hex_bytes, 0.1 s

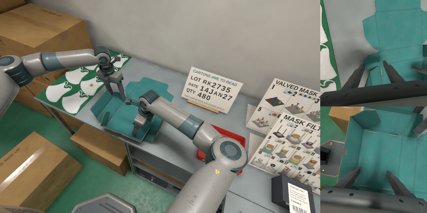R -66 733 413, -22 97 9, 36 0 93, 99. L -208 697 597, 12 99 -5, 92 -13 -36, 71. Base. Camera 750, 6 80 60, 100 -7 0

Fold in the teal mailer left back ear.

80080080080080080038D7FE8A17D37BC8078017408008007FD
